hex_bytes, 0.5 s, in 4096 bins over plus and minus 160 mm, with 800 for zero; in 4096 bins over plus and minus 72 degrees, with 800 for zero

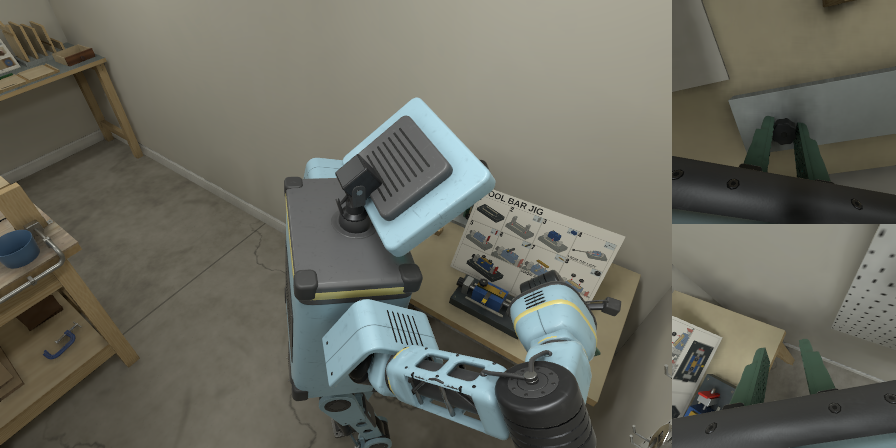R 496 801 463, 64 77 -5, -8 1 -100, 34. L 464 1097 1180, 0 100 0, -47 0 88, 23. Base. Camera 1125, -3 69 73, 100 5 0

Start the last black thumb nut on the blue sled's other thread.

800800800800800800B0482481D6787FF8007D6FFA800800800
